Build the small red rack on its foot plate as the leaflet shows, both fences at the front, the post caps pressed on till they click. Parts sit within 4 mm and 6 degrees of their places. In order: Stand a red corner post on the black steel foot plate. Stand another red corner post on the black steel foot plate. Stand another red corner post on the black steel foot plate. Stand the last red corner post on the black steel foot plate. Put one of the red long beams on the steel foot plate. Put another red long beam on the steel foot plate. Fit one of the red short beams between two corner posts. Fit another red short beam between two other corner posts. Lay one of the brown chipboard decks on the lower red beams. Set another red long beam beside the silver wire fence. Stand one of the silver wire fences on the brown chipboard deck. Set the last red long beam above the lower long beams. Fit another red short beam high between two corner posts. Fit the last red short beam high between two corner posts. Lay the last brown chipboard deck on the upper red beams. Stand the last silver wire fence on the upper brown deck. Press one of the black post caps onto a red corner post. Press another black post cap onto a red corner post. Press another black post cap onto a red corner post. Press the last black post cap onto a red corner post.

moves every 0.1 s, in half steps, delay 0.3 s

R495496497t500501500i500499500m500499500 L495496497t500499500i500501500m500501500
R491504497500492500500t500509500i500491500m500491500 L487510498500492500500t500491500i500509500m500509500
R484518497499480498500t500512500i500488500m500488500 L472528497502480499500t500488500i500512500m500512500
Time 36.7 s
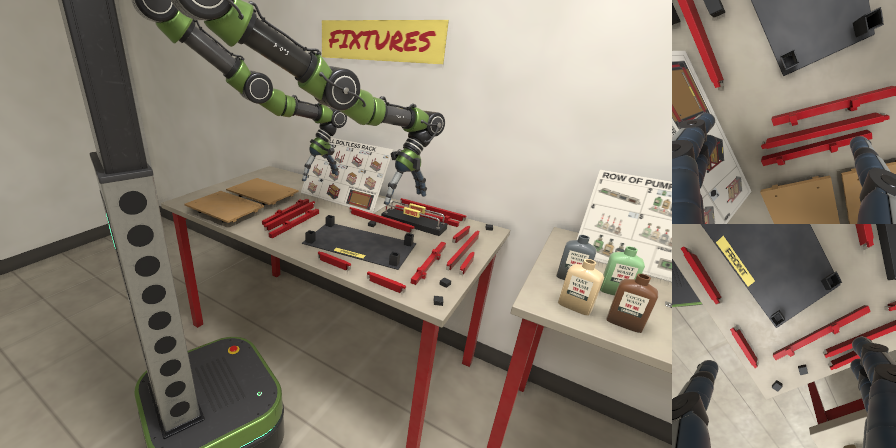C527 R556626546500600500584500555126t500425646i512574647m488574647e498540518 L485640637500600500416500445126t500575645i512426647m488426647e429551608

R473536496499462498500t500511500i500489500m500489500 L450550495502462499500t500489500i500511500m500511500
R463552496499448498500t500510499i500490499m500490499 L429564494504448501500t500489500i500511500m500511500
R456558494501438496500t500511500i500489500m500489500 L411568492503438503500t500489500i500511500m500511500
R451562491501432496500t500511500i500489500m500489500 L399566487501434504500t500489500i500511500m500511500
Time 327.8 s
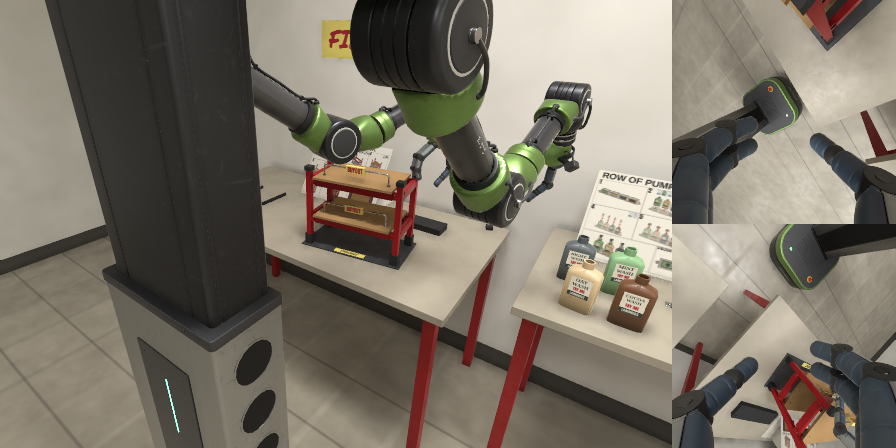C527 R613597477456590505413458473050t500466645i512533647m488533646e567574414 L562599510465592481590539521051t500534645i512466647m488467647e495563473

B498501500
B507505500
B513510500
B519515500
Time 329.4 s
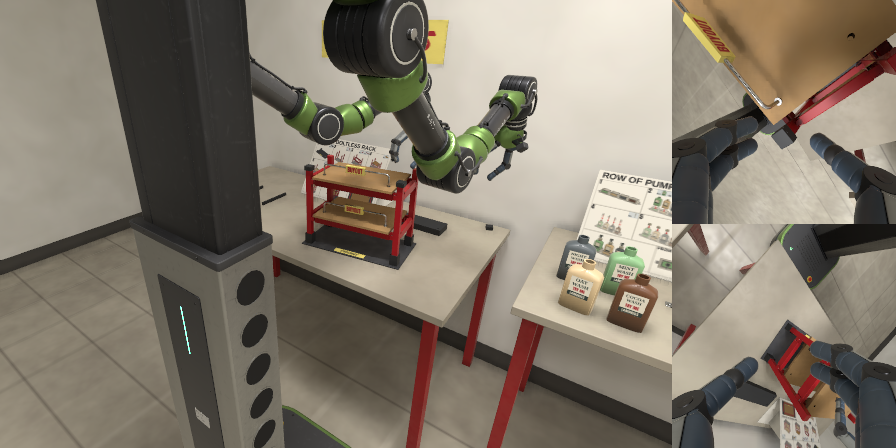C527 R607598530456589504413458473050t500466645i512533647m488533646e560574467 L555600563465592481590539521051t500534645i512466647m488467647e488563525

B546536501
B543534501
B539530500
B534527500
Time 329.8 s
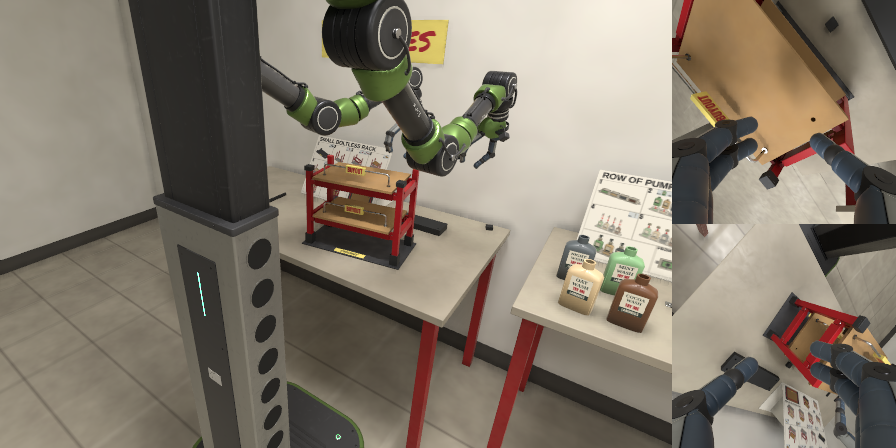C527 R606598558455589504413458473050t500466645i512533647m488533646e559574494 L554600590465592481590539521051t500534645i512466647m488467647e487563552

B529523500
B523519500
B517514500
B512509500
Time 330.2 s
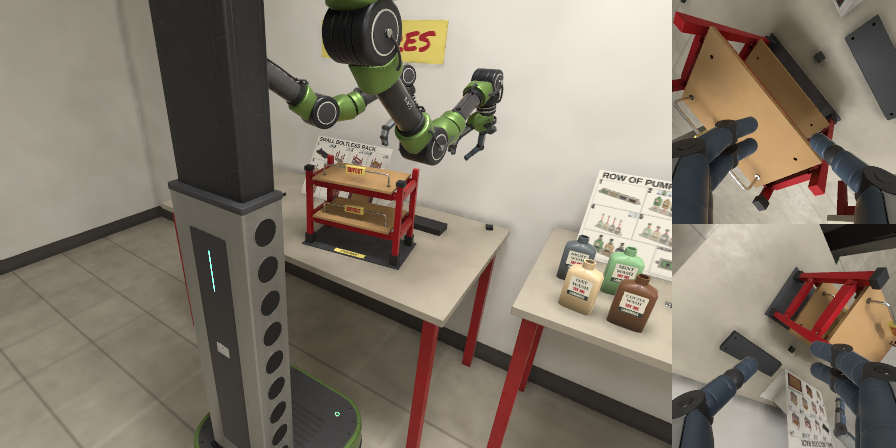C527 R605598577456589504413458473050t500466645i512533647m488533646e558574513 L553600610465592481590539521051t500534645i512466647m488467647e486563571

hold
B504501500
B510500501
B519500500
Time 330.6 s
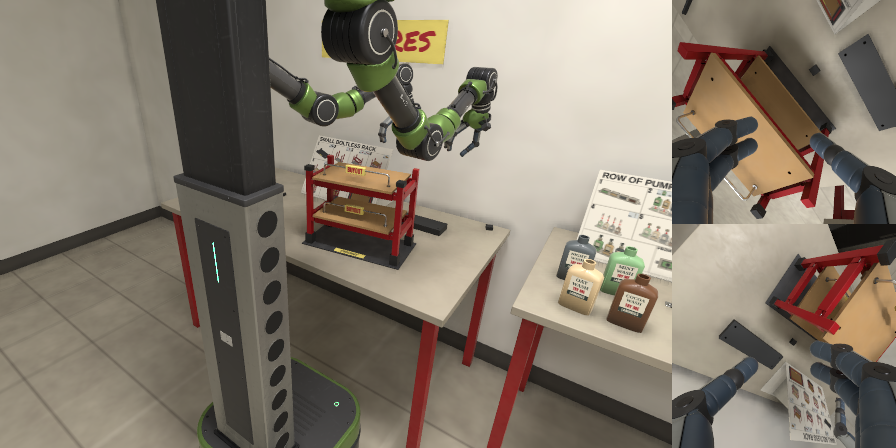C527 R605598584456590504413458473050t500466645i512533647m488533646e558574520 L553600617465592481590539521051t500534645i512466647m488467647e486564578

B527500500
B535500500
B541500501
B544500501
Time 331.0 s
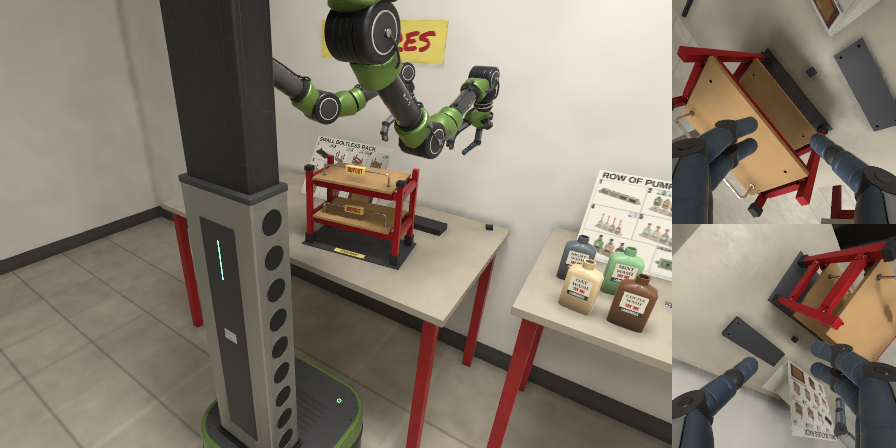C527 R609597589456590504413458472050t500466645i512533647m488533646e562574526 L557599621465592481590539522051t500534645i512466647m488467647e490563584

B545500500
B545500500
B544500500
B541500501
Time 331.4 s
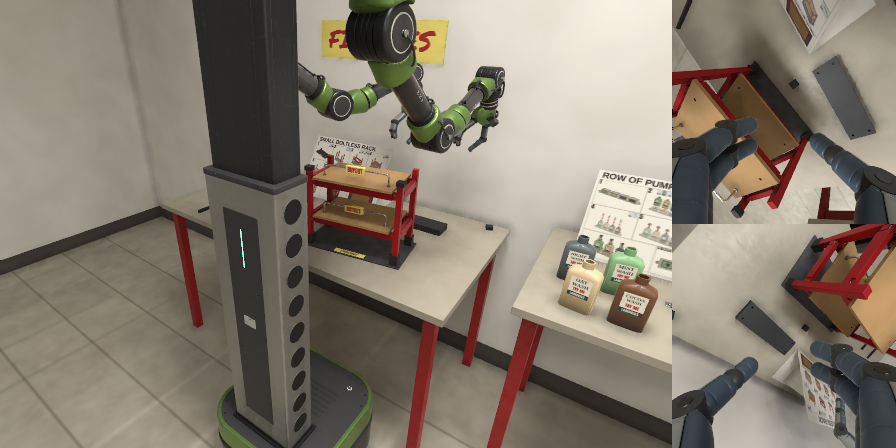C527 R620598606455589504413458472050t500466645i512533647m488533646e573574542 L568600638465592481589539522051t500534645i512466647m488467647e501563600

B536500501
B529500500
B522500500
R494494494 B514500500
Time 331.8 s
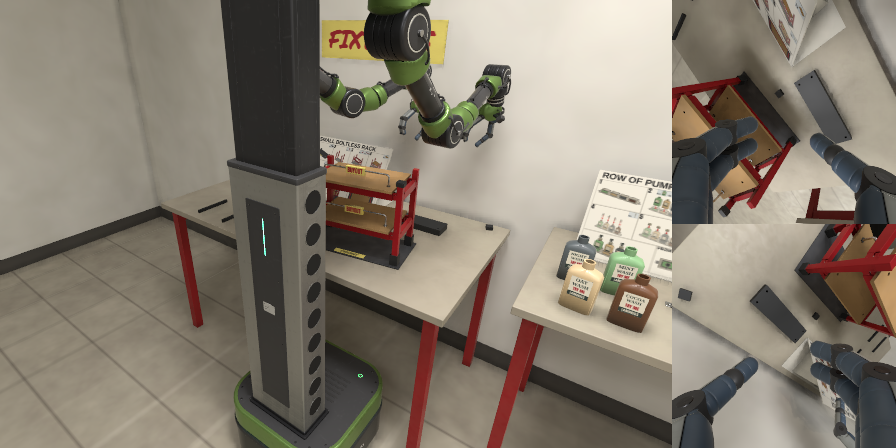C527 R631598620455589504414458472050t500466645i512533647m488533646e583574556 L579600653465592481589539522051t500534645i512466647m488467647e511563614

hold
hold
hold
hold
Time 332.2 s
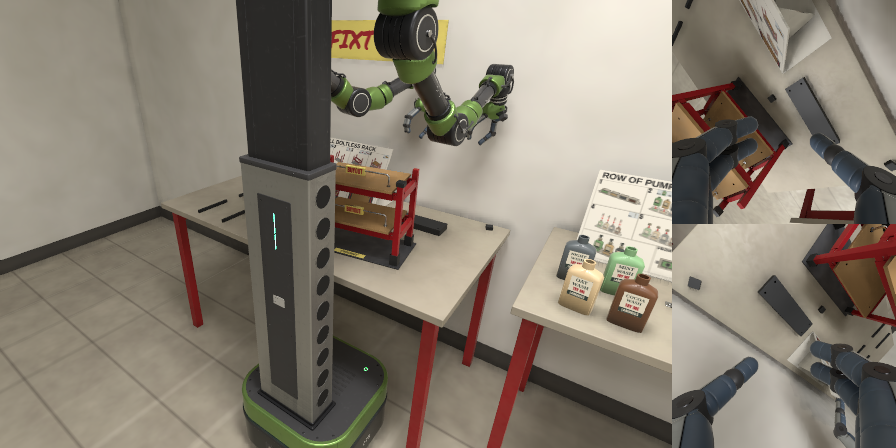C527 R634598625455589504414458472050t500466645i512533647m488533646e587574561 L583600658465592481589539522051t500534645i512466647m488467647e515564619

hold
hold
R498502501 L498504501
R495510497e501510502 L495512497e501510502
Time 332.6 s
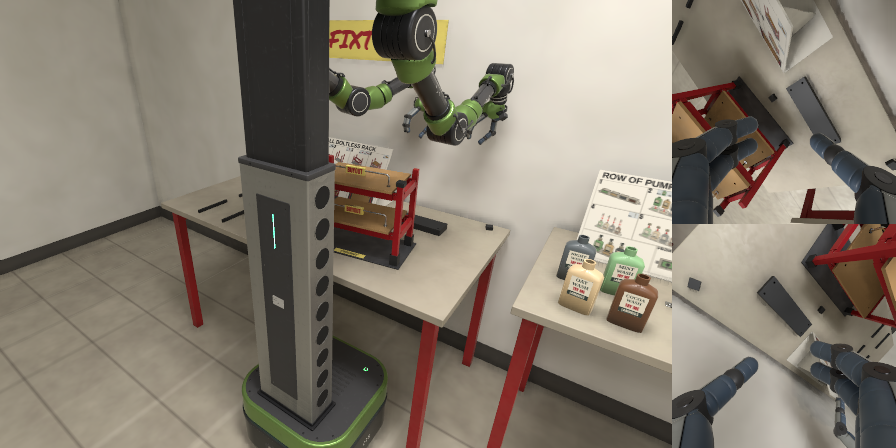C527 R634597625456589504413458472050t500466645i512533647m488533646e587574561 L582600657465592481589539522051t500534645i512466647m488467647e515563619

R494524496e503526501 L494524496e503524501
R495542497e503542501 L495542497e503540503
R497556499e501552502 L497556499e503548503
R498566501e500556500 L498568501e501554502
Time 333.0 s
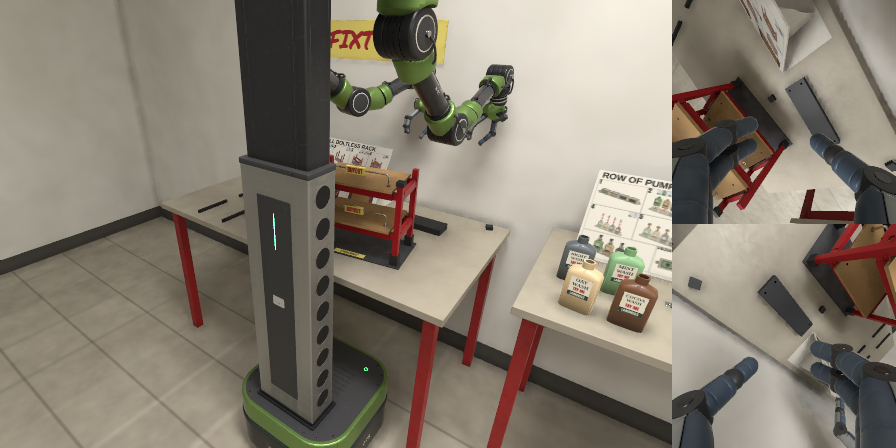C527 R634599625456589504413458472050t500466645i512533647m488533646e587576561 L582602657465592481589539522051t500534645i512466647m488467647e515565619

R498564501e500556500 L498564501e501554502
R497560499e501554502 L496560499e501554502
R497554499e501552502 L495554497e503552503
R497550499e503552503 L495550497e503550503
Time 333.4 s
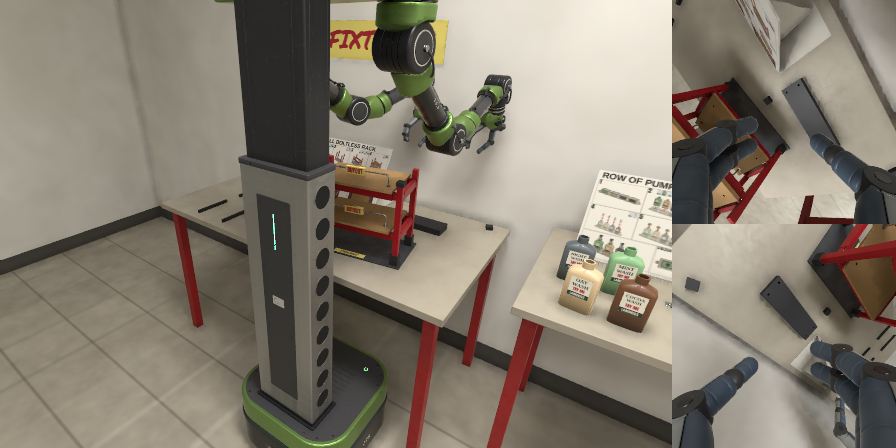C527 R634610625455589504414458472050t500466645i512533647m488533646e587585561 L582612657465592481589539522051t500534645i512466647m488467647e515574619

R496552499e503552503 L497554499e503550503
R496554499e501552504 L497554499e503550503
R496554499e501552504 L498554501e503550503
R497552499e503552503 L496552499e503550503
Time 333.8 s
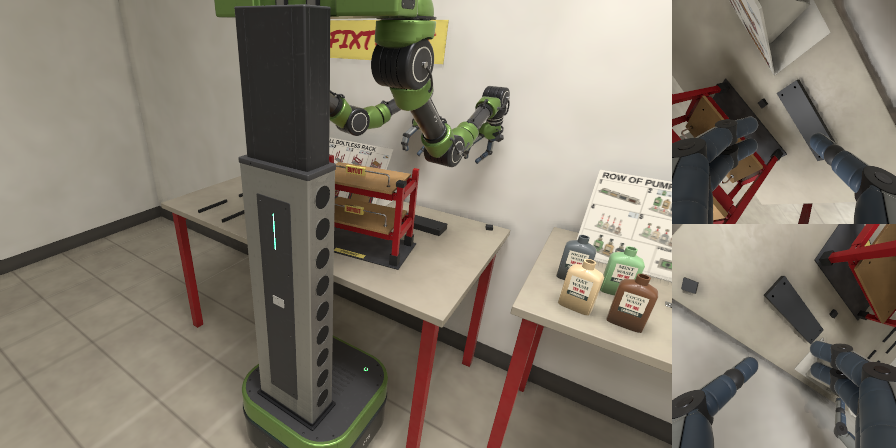C527 R634619625456589504413458472050t500466645i512533647m488533646e587594561 L582621657465592481589539522051t500534645i512466647m488467647e515583619

R497552499e503552503 L496552499e503550503
R497552499e503552503 L496552499e503550503
R497548499e503550503 L497550499e503550503
R497540499e504548505 L497540499e506548504
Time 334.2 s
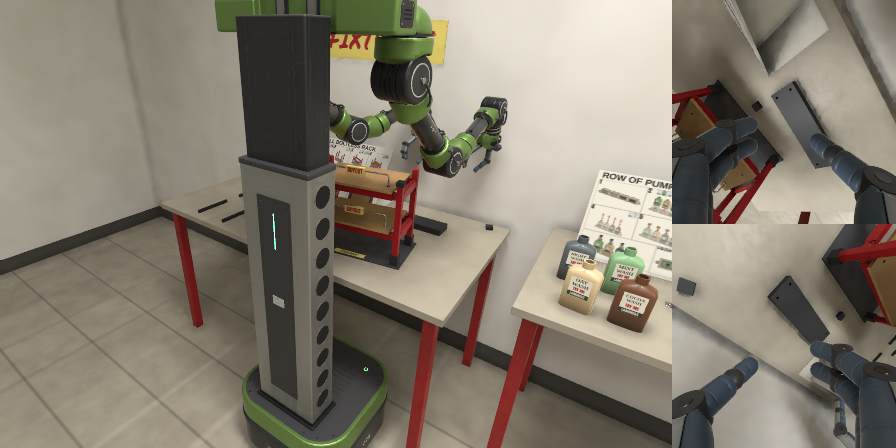C527 R634628625455589504414458472050t500466645i512533647m488533646e587603561 L582630657465592481589539522051t500534645i512466647m488467647e515592619

R497524499e504532505 L497526499e506532504
hold
hold
R496500499
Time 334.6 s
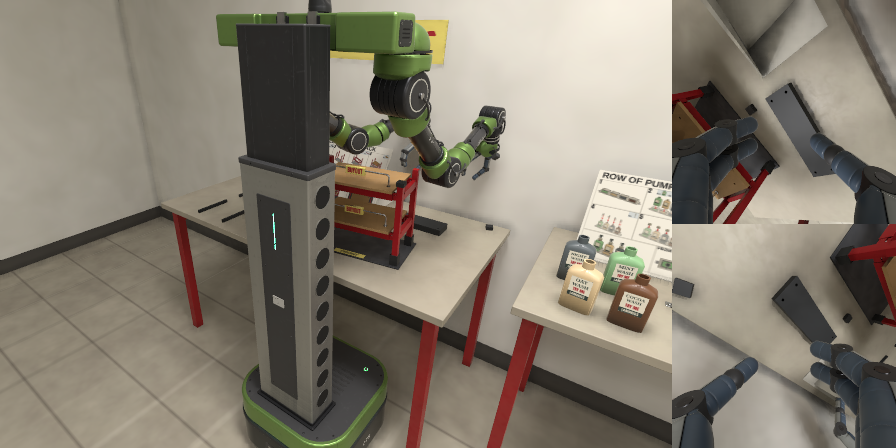C527 R634635625456589504413458472050t500466645i512533647m488533646e587611561 L582637657465592481589539522051t500534645i512466647m488467647e515600619

hold
hold
hold
R518514492496508495500 L497498499
